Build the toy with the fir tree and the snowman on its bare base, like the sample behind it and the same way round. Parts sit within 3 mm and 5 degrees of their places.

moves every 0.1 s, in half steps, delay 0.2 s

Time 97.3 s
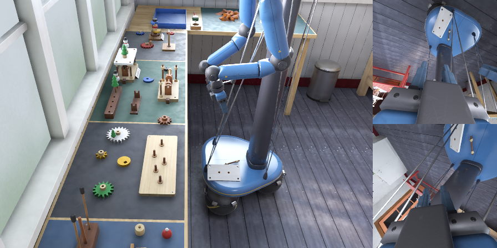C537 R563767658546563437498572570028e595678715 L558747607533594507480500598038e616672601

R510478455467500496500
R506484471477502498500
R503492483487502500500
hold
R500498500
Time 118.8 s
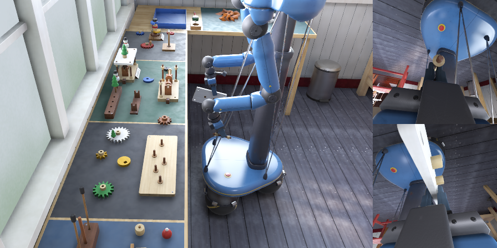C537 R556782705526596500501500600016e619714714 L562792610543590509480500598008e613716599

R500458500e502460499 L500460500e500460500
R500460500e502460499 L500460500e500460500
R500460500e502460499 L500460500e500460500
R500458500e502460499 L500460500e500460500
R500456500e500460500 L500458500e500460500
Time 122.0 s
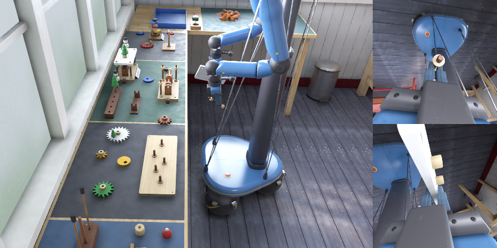C537 R559748716518594530490471595016e620669723 L550745622521597514510484598008e613672592

R492506548530498512500 L434456519511528532500
R491500546531502514500 L423452506512528530500
R492494544533504513500 L416448496514528529500
R493488541532508511500 L413444486517530530500
R497480539531512509500 L416446478516530528500
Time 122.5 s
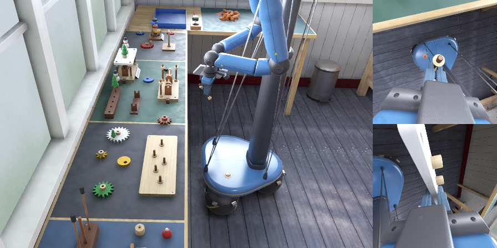C537 R557751730507582557491443582016e618669729 L533734628497597524543480588008e612673593

R498470538530512508500 L423450475516530528500
R496460538532510507500 L430454474514530529500
R491452537533504504500 L435462476514530529500
R486446536533496504500 L439470478514530529500
R477448531530488503500 L442480486514530529500
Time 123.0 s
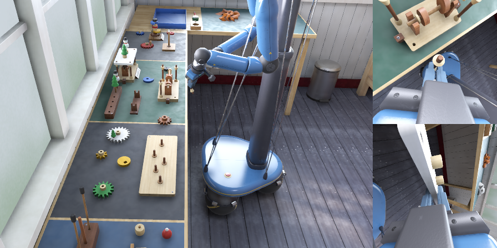C537 R556744741507562579504421561016e614671728 L511719623481589541571483569008e602677603

R468454526528482502500 L444490494514528529500
R463462520528478502500 L454500502511522523500
R458470514526476503500 L468510507507516514500
R453478509524476504500 L483520506503508507500
R451482504522474505500 L495526503
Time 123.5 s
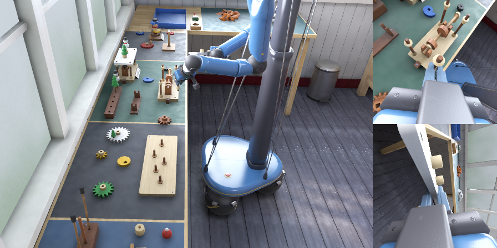C537 R549731749495537593501407537016e614671727 L495715620472576559589497546008e589679604

R448488498522474505500 L503528501
R446494493522474505500 L503526501
R440502487520472506500
R436510482519470507500 L499504498
R433518477516470506500
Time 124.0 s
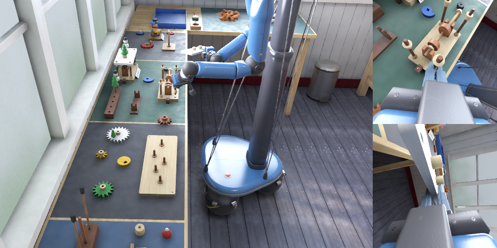C537 R535728750471515594498401516016e610673726 L493722621472574561590499543008e587679604

R434524474513472505500
R445524478508478503500
R459520484505484502500
R478512491503490501500
hold
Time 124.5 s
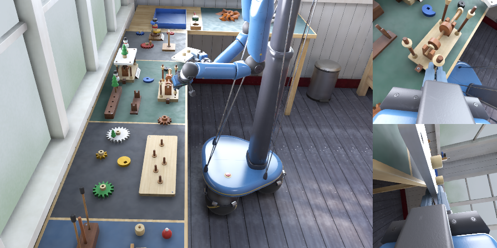C537 R517733744447501585501400501016e600677719 L493723620472574561590499543008e587679604

hold
hold
L501508502
L499516503
L498514501
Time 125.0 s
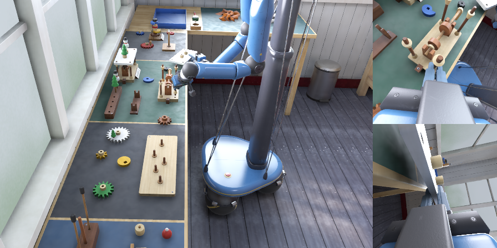C537 R514734743443500582501400500016e598677718 L493723620472574561590499543008e587679604

L498510501501500502500
L500510500
L502510499
L502516499
L500522500
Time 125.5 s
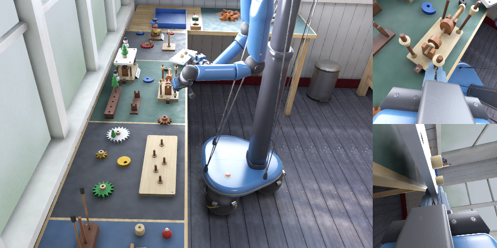C537 R514734743443500582501400500016e598677718 L493726621472574561590499543008e587679604

L500514500
hold
hold
R500514500501500502500
R502526499
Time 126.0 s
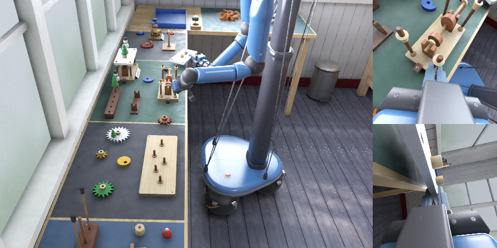C537 R514734743443500582501400500016e598677718 L493730621472574561590499543008e587679604

R502526499 L500502500
R502522499
R501518502
R500512500
R500506500
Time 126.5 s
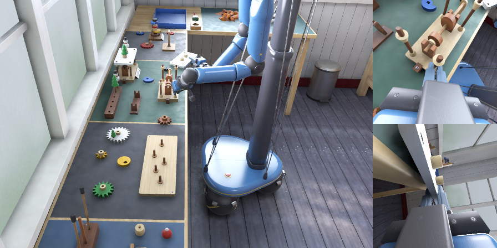C537 R515740743443499582501400500016e593678716 L493730621472574561590499543008e587679604

hold
hold
R500500500500500500518 L500502500499500498510
hold
hold
hold
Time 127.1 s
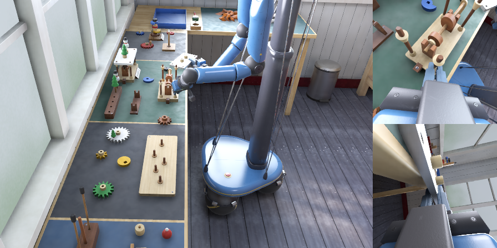C537 R515742743443499582501400500016e591678715 L493730621472574561590499543008e587679604

hold
hold
hold
hold
hold
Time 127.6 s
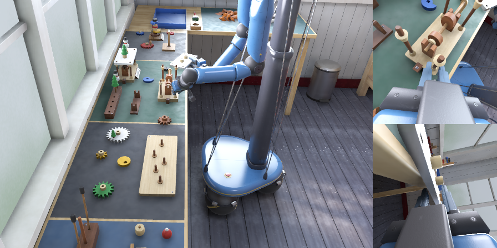C537 R515742743443499582501400500034e591678715 L493730621472574561590499543018e587679604

hold
hold
hold
R505500493 L507478483
R511500486 L517456465500498500500
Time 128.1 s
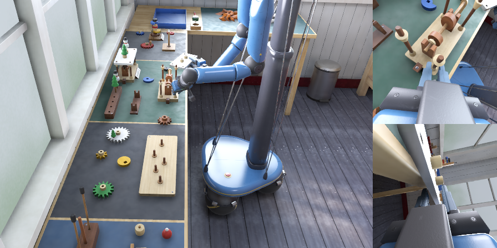C537 R515742743443499582501400500034e591678715 L493730621472574561590499543018e587679604

R513500481 L519446451491484495500
R517498476 L517444443482466491524
R521500470 L507450441480452490500
R526502470500502500500 L495458443478446491500
R528512489492510497500 L487464444476444492500
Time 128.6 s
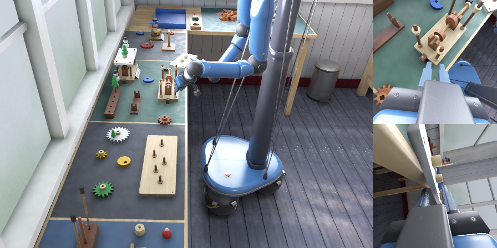C537 R518742738443499582501400500034e591678717 L497719610467579552584499554018e591678606

R531524509480518496500 L482466444476442496500
R543534521469522495500 L481466442478440500500
R557540526462524496540 L481464442479442503500
R555538527457514503540 L485466450485454505500
R542526522455506513540 L488472461489470505500
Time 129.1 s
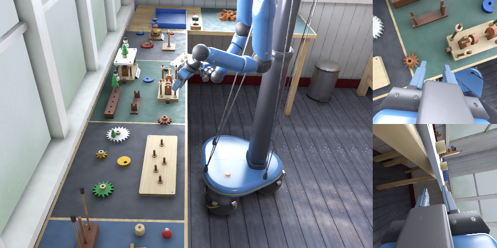C537 R527747737453512587499401514034e592678720 L493709594454588512544511589042e595678606

R521506512454502515540 L494482478495484503500
R503486501453502514540
R490474489453510509540
R482466480455516504526
R474460477454520502500
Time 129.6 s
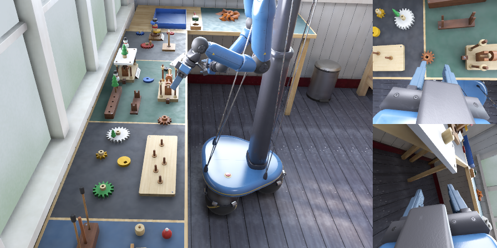C537 R535751742457545578509416554068e609672731 L491702586451587492519520596042e594678605

R466458476454520502500
R460452477454518506500
R453446480453516509500
R445440487455512513500 L500500500
R438436492455510517500
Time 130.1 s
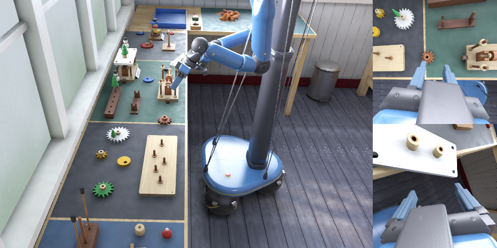C537 R528740735467575558524448582094e620669720 L491703586451587492520520596042e594678605

R435438503456510519500
R434448516459510517500
R454478524467510509500
R476506525476510501500
R490512516488506497500
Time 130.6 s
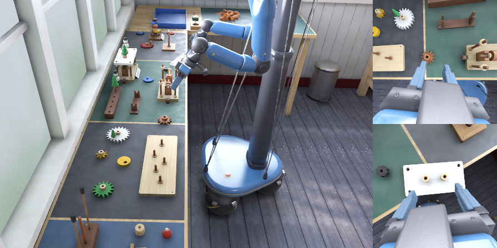C537 R511724735459587526539490592094e613673703 L491703586451587492520520596042e594678605

hold
hold
hold
hold
hold
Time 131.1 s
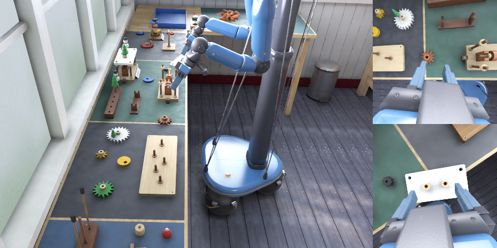C537 R508725739460590518543501590094e606675700 L491703586451587492520520596042e593678605

R500502500
hold
hold
hold
R493522503500502500500
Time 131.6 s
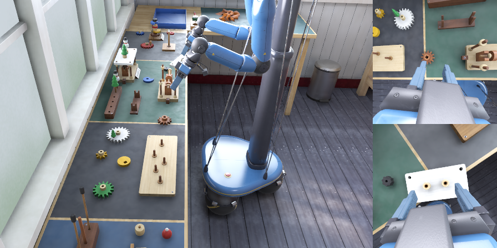C537 R508725739460590518543500590094e606675700 L491703586451587492520520596042e594678605

R485544510500504500500
R479548512
R479544512
R484536508
R489524505
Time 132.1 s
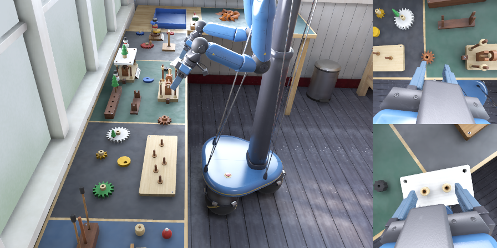C537 R504734740461590519544500590094e603676701 L491703586451587492520520596042e594678605

R496512502
hold
hold
R500500500500500500460
R500500500500500500460
R500500500500500500460
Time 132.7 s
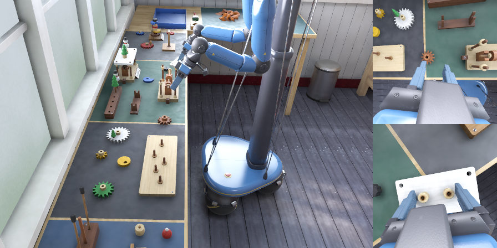C537 R502739741461590519544500590094e600677702 L491703586451587492520520596042e594678605

hold
R500500500500500500460
R500498500500500500490
R500498500500500500490
R500500500500500500490
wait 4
R500472500
R499442498500498500500
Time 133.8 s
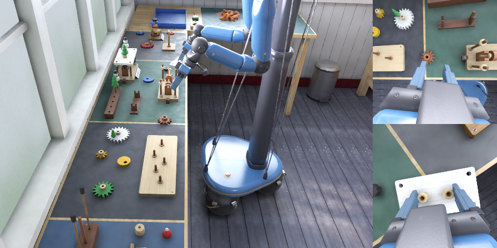C537 R502739741461590519544500590083e600677702 L491703586451587492520520596042e594678605

R497418488500496500500
R495406476502492499500
R493400463502490499500
R489402454500490500500
R487410444497490499500
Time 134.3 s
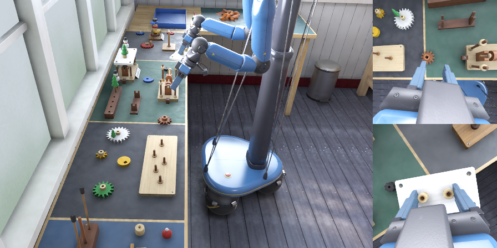C537 R502722739460590518541500591083e601677703 L491703586451587492520520596042e594678605

R484418434497488499500
R482434420500488500500
R478452408500486500500
R476472399500486500500
R476490394498486501500
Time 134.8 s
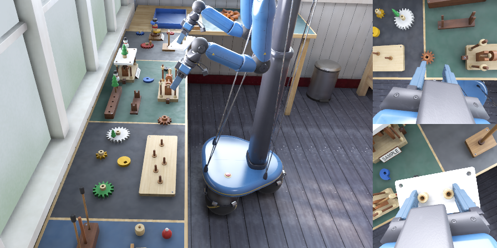C537 R498699722459590514532500595083e595678709 L491703586451587492520520596042e594678605

R475498392498486501500
R475498392498486501500
R477500391500486500500
R477500391500488500500
R475498392497488499500
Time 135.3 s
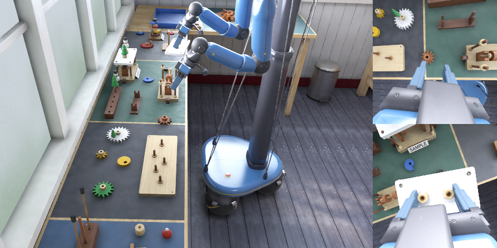C537 R492696693457590509519499598083e584679711 L491703586451587492520520596042e594678605

R475500392497488499500
R476502394498488501500
R478506393499488503500
R478514395500490500500
R478522404500490500500
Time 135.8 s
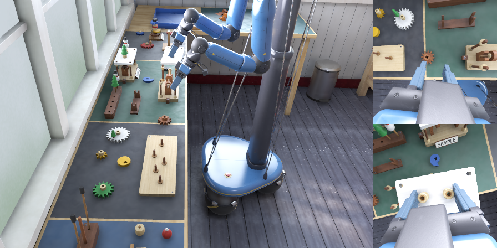C537 R485696664457590504509500600083e569678702 L491703586451587492520520596042e594678605

R484532434
R494538469498496501500
R499526494
hold
R501500502
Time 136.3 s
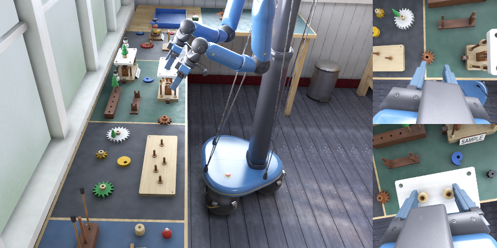C537 R481703643456590501502499600083e562676694 L491703586451587492520520596042e594678605

hold
hold
R500506500
R502514499
R503514501
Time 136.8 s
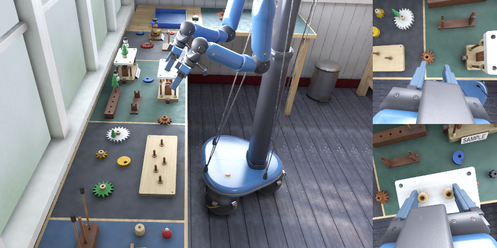C537 R481704643456590501501500600083e563676694 L491703586451587492520520596042e594678605

R500508500498498501500
R500506500
R500506500
hold
R500500500
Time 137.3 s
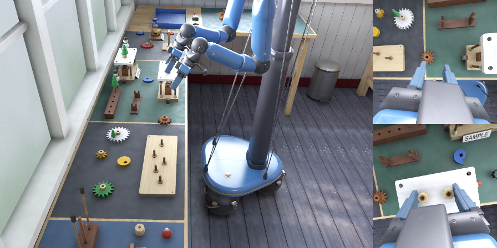C537 R481708643456590500500500600083e564677695 L491703586451587492520520596042e594678605

hold
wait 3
R502496499
hold
R501498502
hold
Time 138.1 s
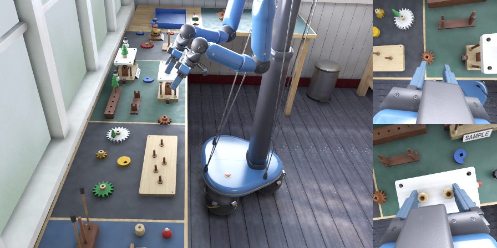C537 R481708643456590500500500600083e564677695 L491703586451587492520520596042e594678605

hold
R500504500
R500512500
R502514499
R502512499
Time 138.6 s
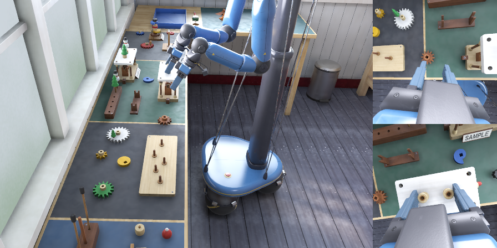C537 R481709644456590500500500600083e564677695 L491703586451587492520520596042e594678605

hold
hold
hold
R500500500500500500511
hold
hold
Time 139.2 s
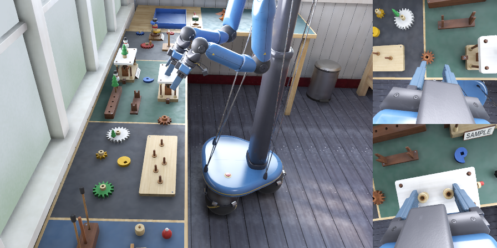C537 R481711643456590500500500600083e565677696 L491703586451587492520520596042e594678605

hold
hold
hold
R512478501 L480500514500502500500
R523452502500502500500 L457500530503504501500
R528432509498506501500 L438500541504506500500
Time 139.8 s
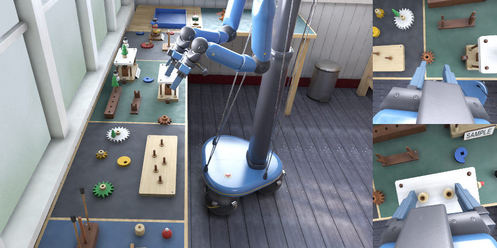C537 R481711643456590500500500600094e564677696 L491703586451587492520520596042e594678605

R527424518494512501500 L424502550506508499500
R510432544489516501500 L418502555506510499500
R490446571487518502500 L419500557507512501500
R482464586486522502500 L420500556509512500500
R481478594486522502500 L420500556509512500500
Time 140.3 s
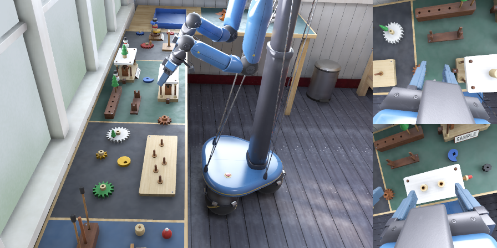C537 R487694648455589499508505600094e566677697 L473703597451587499526516595042e577679602

R481488594486522502500 L420500556509514500500
R481498594486524502500 L420500554509514500500
R480512592486522502500 L420500554510514502500
R480528587487520502500 L420500554508512503500
R483544579487520502500 L421500553507512501500
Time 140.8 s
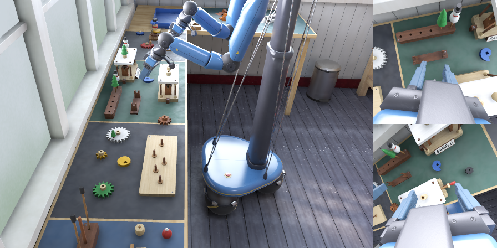C537 R481688674453588496529520594094e570679705 L450704613452587512537508592042e555676603

R486556569487518502500 L420500556507512501500
R491550551492512502500 L421500553508510503500
R494536534496508502500 L426500549508508503500
R497518517 L440498538505506502500
L459498526503504501500
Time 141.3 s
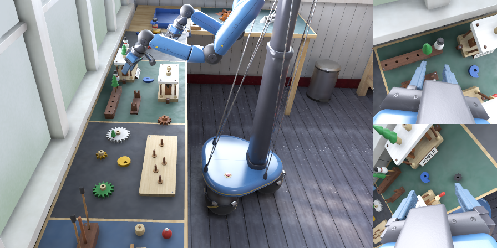C537 R477700694451587493543531585094e579679709 L428704629453585523547502588042e534667607

L481500511
L495500503
hold
R500498500
L500502500
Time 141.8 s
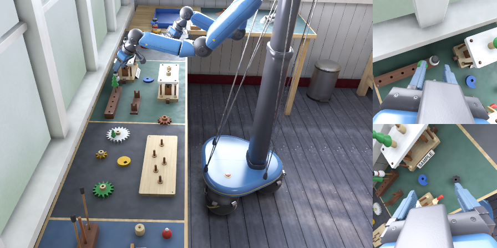C537 R476703696450587494544531584094e580679710 L418704635453584527550500586042e525661609

L490518507
L480534514500502500500
L478540515
L479540512
L482530509
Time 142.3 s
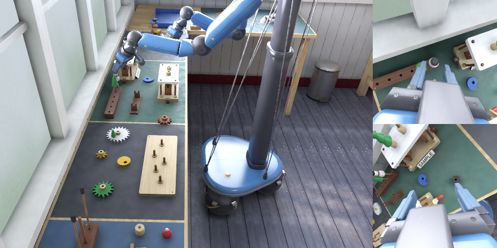C537 R476702696450587494544531584094e580679710 L416708636453584527551500586042e522659610

L487520506
L495512503
hold
hold
L502498499499500498478
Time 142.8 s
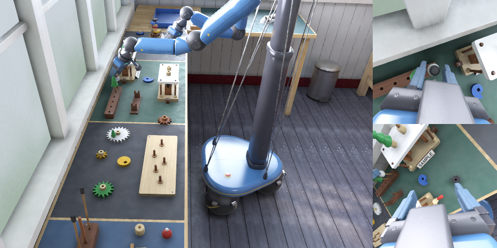C537 R476702696450587494544531584094e580679710 L411716639454584527551500586042e517654611

hold
hold
hold
hold
L500500500
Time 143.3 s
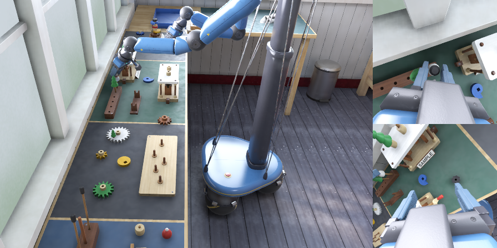C537 R476702696450587494544531584094e580679710 L412716639454585527551500586025e517654611

hold
hold
L500480500
L500456500
L503438501
L510430502
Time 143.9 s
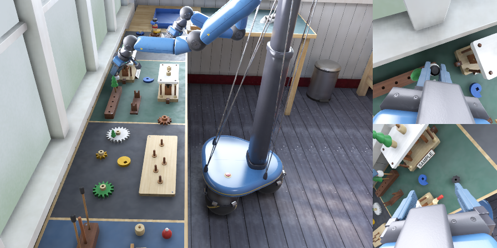C537 R476703696450587494544531584094e580679710 L411713639454585527551500586023e517654611

L537436507
L566446513
L584458517501500502500
L589464519
L591468518
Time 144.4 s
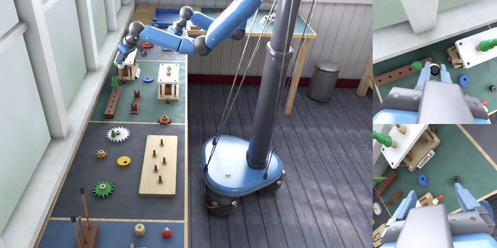C537 R476703696450587494544531584094e580679710 L422696640454584527551500586023e524660611

L591468518
L590468517
L591468518
L591468518
L591466518
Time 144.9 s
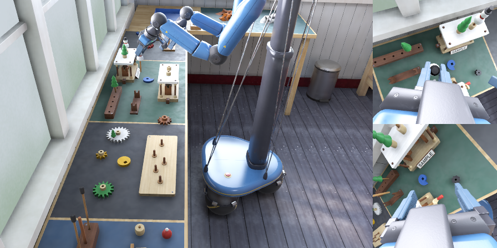C537 R476702696450587494544531584094e580679710 L447687645453584527551500586023e543671611

L591466518
L591468518
L588468518
L583474516
L554500512
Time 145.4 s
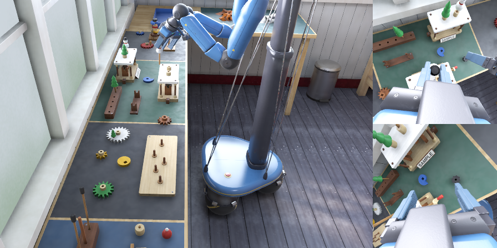C537 R476702696450587494544531584094e580679710 L472677650453584527551500586023e557676610

L523526507
L505524502
L500510500501500502500
hold
hold
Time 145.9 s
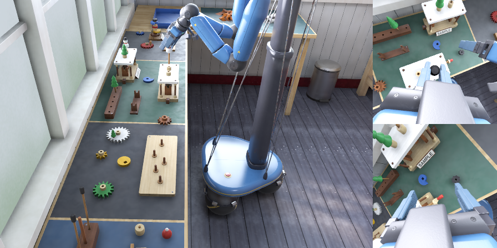C537 R476702696450587494544531584094e580679710 L482679652453584527551500586023e566678608

L500504500
L502510499499500498500
L502512499
L500510500
L500512500
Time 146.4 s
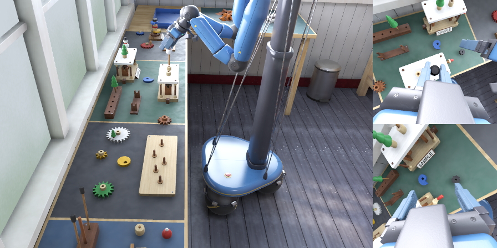C537 R476702696450587494544531584094e580679710 L482680652453584527551500586023e567678608

L500514500
hold
L502502499
hold
L500500500
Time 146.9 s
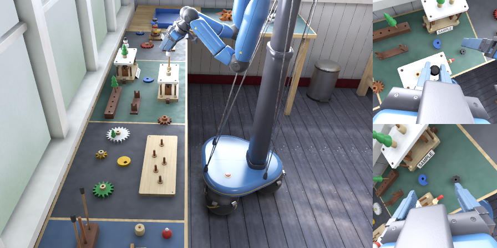C537 R476702696450587494544531584094e580679710 L482683652453584527551500586023e569679607

L500502500
L500518500
L501534502
L501540502
L502540499
